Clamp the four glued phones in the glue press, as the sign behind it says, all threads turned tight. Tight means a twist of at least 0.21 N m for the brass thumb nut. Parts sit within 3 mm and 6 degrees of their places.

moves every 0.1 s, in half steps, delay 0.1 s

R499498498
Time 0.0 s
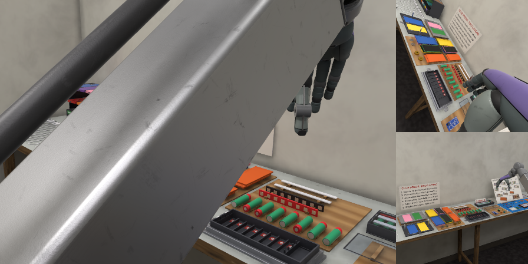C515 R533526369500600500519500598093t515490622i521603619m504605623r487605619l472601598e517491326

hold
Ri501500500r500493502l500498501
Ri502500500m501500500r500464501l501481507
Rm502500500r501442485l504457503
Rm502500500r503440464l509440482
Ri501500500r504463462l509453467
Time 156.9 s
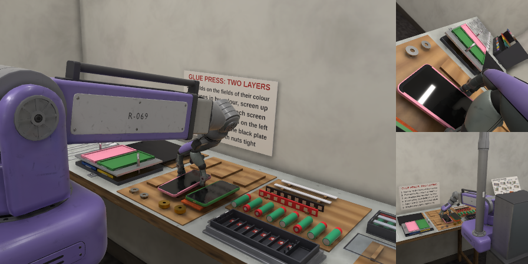C515 R496600493507599509427499568067t515506622i524588623m507588623r492528569l484530560e500546453

Rm499485498r500500497l500501498
hold
hold
R493454503r500501498
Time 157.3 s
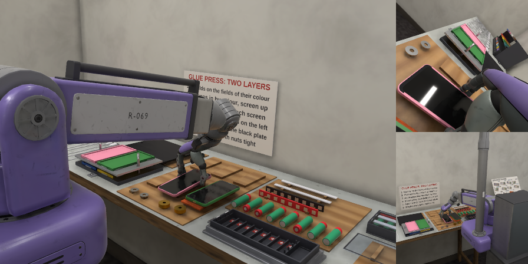C515 R496600493507599509427499568067t515506622i524588623m506588623r492528566l483531557e500546453

R482418513
R455422532
R430454553
R413478565499500503500
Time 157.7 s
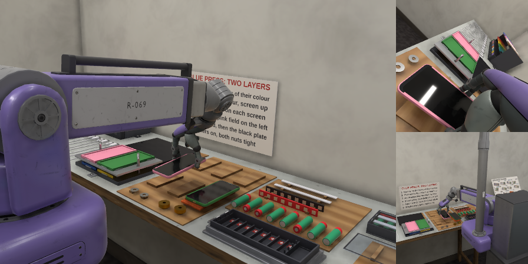C515 R490588498508599509427499568067t515506622i524588623m506588623r492529564l483531557e496536455

R410486568
R410488568
R410488568499500503500
R409490571
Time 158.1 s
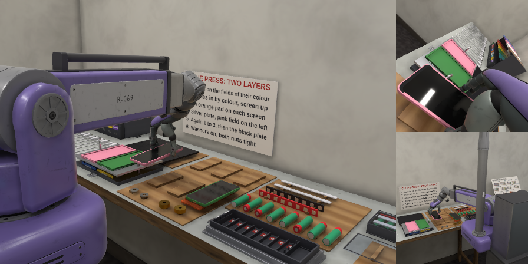C515 R472585512507599508427500568067t515506622i524588623m506588623r492529564l483531557e483534467

R409490571
R410488568501500502500
R410488568
R410488568501500502500
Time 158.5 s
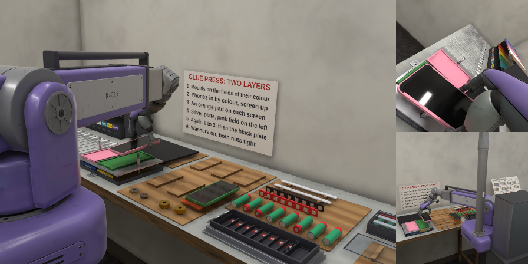C515 R454583526506600507427500568067t515506622i524588623m506588623r492529564l483531557e468532480

R410490568499500503500
R412500567
R422516560
R448546540
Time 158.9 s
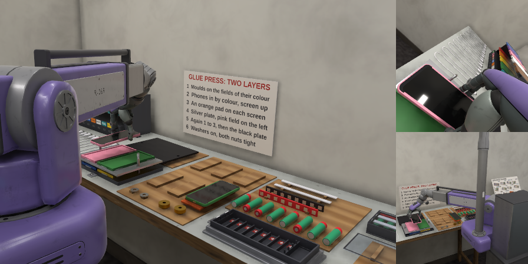C515 R436583540506600506427500568067t515506622i524588623m506588623r492529564l483531557e454531494

R475568518
R495552503
R499520498
R501500497
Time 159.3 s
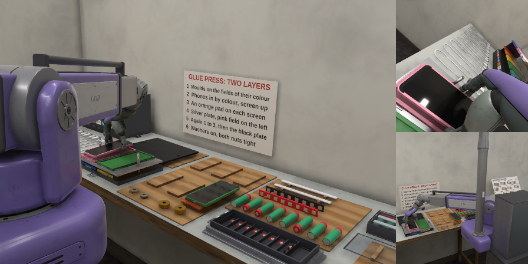C515 R431594544506600506427500568067t515506622i524588623m506588623r492529564l483531557e448540499

hold
Rt501529495m500485498r499500498
R501500497
R501506497501498502500
R501508497
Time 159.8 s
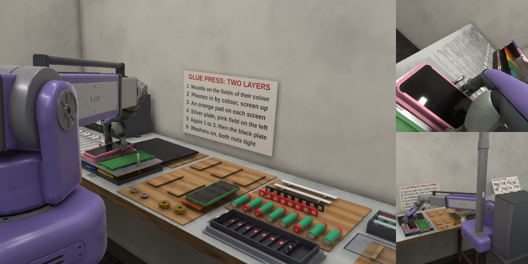C515 R431594544505600506427500568067t515506622i524588623m506588623r492529564l483531556e448541499

R501504497500498500500
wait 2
Rt500522497i499490501m500489499r500500499
Rt500507500i500497501m500496500
Rt500499500i500501500m500501500r499500500
Rr499500500
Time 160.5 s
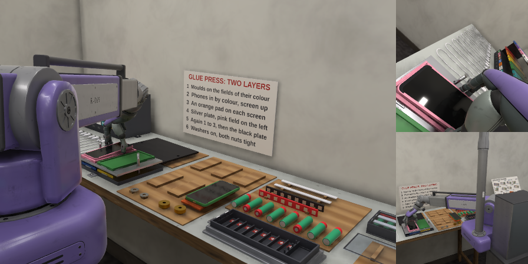C515 R431595544505600507426499567068t515506622i524588623m506588623r492529564l483531556e449542499

Ri500501500m500501500r500500499
Rt500499500i500501500m500501500r500500499
Rt500496500i500504499m500503500r500500503l500500502
Rt500495500i500506499m500506500r500501507l500499506
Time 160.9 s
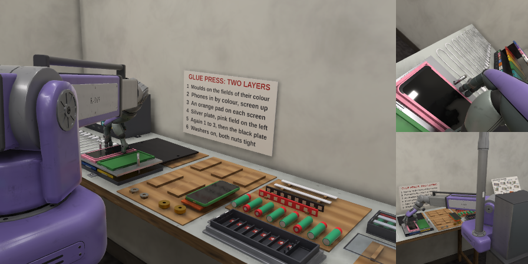C515 R431595544505600507426499567070t515505622i524590623m506590623r492529564l483531556e449542499

Rr500501505l500500510
Rl500500505
R502496499i500499500r500501503l500500505
R502476499i500499500r500501503l500500504
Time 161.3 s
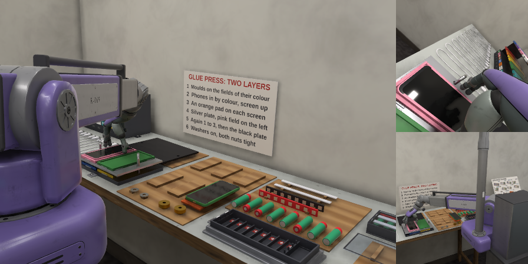C515 R431595544505600506426499567080t515500622i524595622m506595623r492530571l482531564e449542499

R501458497l501500504
R499462498r499501503l501501502
Rr499501503l500501502
Rl500501502
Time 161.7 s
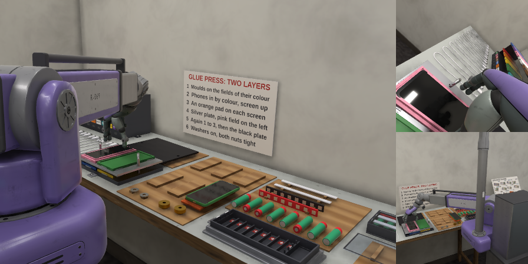C515 R431590544505600507426499567080t515499622i524594622m506595623r492531575l482531568e449537499

R501498497r500500502l500501502
hold
R512482488t500503500i500499501m500498500l500501502
R529454471
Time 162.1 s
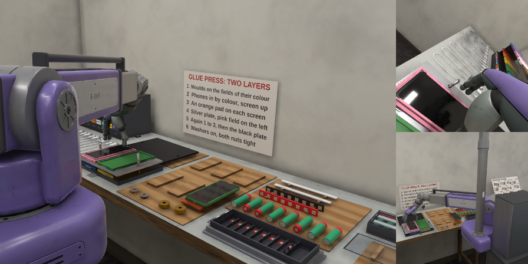C515 R431589544505600506426499567080t515500622i524594622m506595623r491531578l482532570e449537499

R550450450499500503500
R570474432i500499500
R583496422497500503500
R587506416
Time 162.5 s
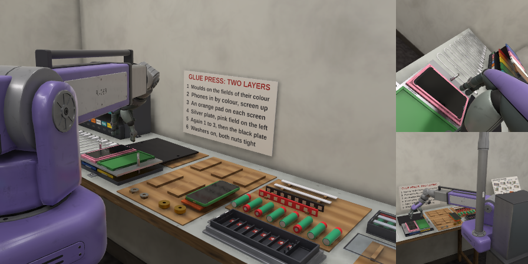C515 R442582533504600506426499567076t515502622i524593622m506594623r491531579l481532571e456531491

R585510417496500502500
R587510416496500502500
R587510418495500503500
R586508418
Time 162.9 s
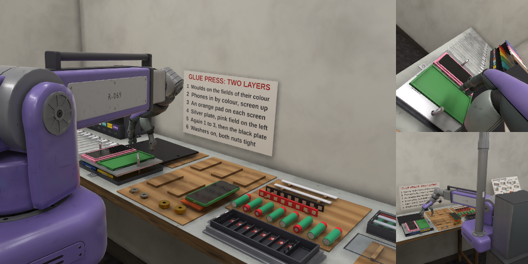C515 R459584517502600505426498567076t515502622i524593622m506594623r491531579l481532571e471533476

R586510418496500502500
R587510418496502502500
R587510418495502503500
R586508418
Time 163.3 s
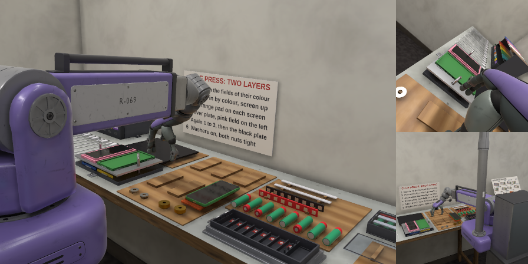C515 R476586500500600503427498568076t515503622i524593622m506593623r491531579l481532571e485535463

R586508418496500502500
R587510416495500503500
R587512418
R586512418494500501500
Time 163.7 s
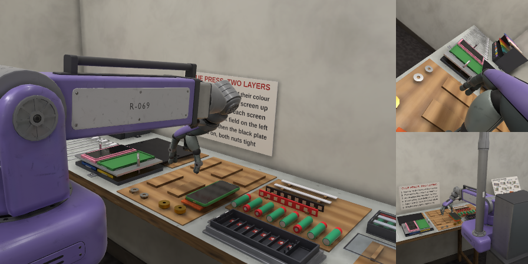C515 R493588484497600501427498568076t515503622i524593622m506593623r491531579l481532571e499536450

R575528428
R555554448496500502500
R534556469
R516534486
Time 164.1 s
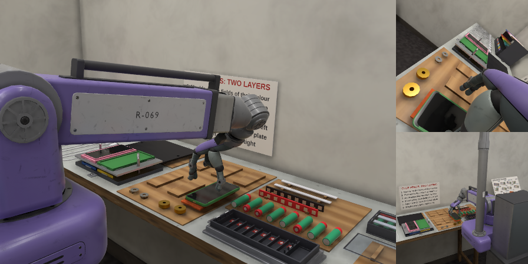C515 R506596471496600499427498569076t515503622i524593622m506593623r491531579l481532571e512541440

hold
hold
hold
R503500497499496498500
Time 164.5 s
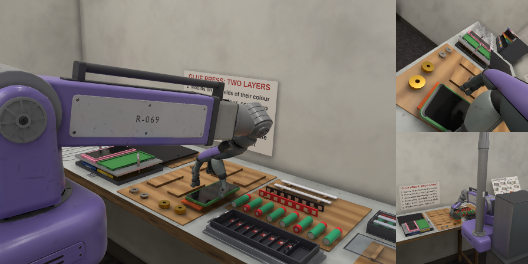C515 R507598470496600498427499569076t515503622i524593622m506593623r491531579l481532571e513545439

R505504496499494498500
R505514496
R501520497
R499516498
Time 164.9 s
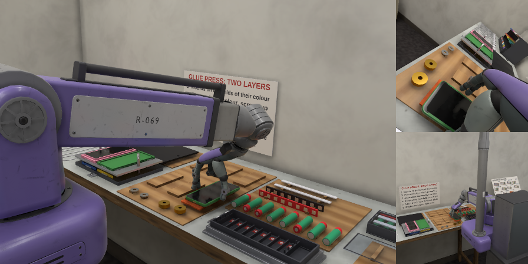C515 R508600470497600498425499567076t515503622i524593622m506593623r491531579l481532571e514545439

hold
hold
hold
Rt500502500i500491501m500497500
Rt500504500i500489501m500495500
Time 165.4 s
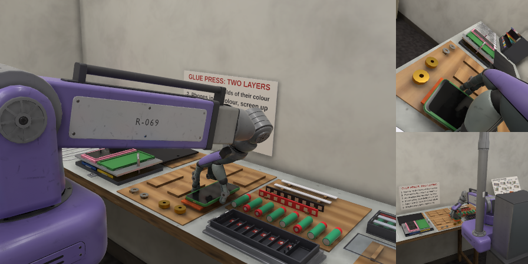C515 R508602470497600498425500567075t515503622i524592622m506593623r491531579l481532571e514547439

Ri500495501
Rt500499500m500495500
Rm500495500
Rt501505500i500497500m500498500r500500499l501500500
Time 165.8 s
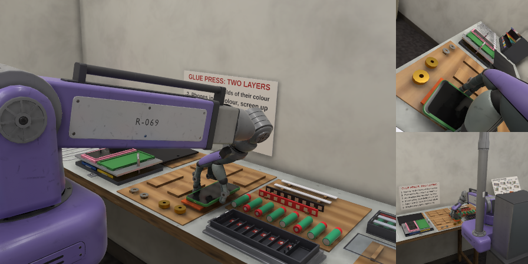C515 R508602470497600498425499567071t515502622i524588623m506589623r491531579l481532571e514547439

Rt501518499i499492500m500495499r500499496l501500497
Rt502528497i499487500m500490498l502499496
Rt502529496i499485500m500487498r500499496
Rt502530496i499482500m500485498r500499496l502500496
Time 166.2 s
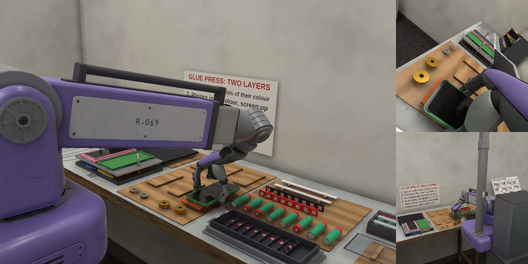C515 R508602470497600498425499567067t515505622i524587623m506587623r491530576l482531567e514547439

R501490497r500499496l502499496
R501476497r500499496l501499496
R500472500r500499496l501499496
R500482500
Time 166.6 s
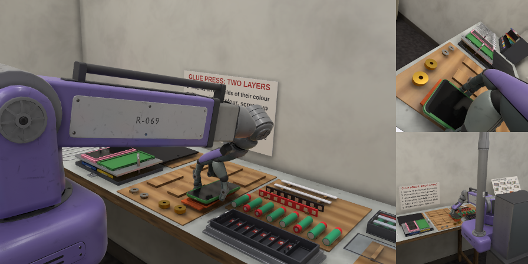C515 R508599470497600497425500567067t515505622i524586623m506586623r492529572l483530562e514546439

R500492500t502531495r500499496l501500497
hold
R499496498r500499496
R495494503r500500496l500501499
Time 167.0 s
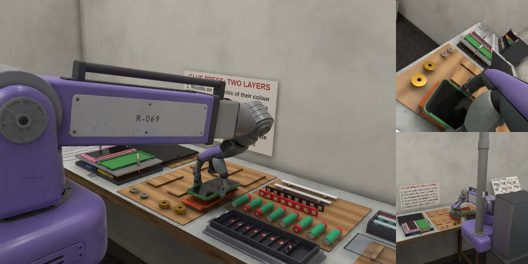C515 R508598470497600497425500567066t515505622i524586623m506587623r492528568l484530559e514544439

R472482520
R442470542
R422468556498502501500
R414472562t501530495r500500497
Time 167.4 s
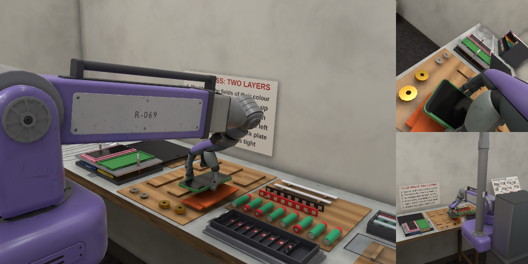C515 R501594476497600497425500567066t515505623i524586623m506587623r492528566l483531557e509542443

R412476563
R413478565501500502500
R415478564499502503500
R413476565
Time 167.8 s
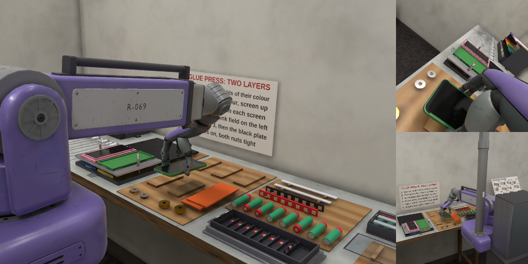C515 R483590489497600496426501567066t514505622i524586623m506587623r492528565l483531557e495538453

R412476563
R412476563499500503500
R415476564
R413476565500502504500
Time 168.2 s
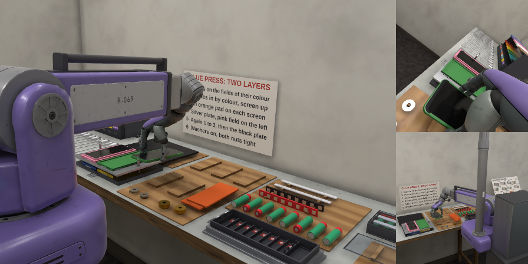C515 R466586502496600494426501568066t514505622i524586623m506587623r492528565l483531557e481534464

R415478564
R417480563
R420494559501502502500
R429516551
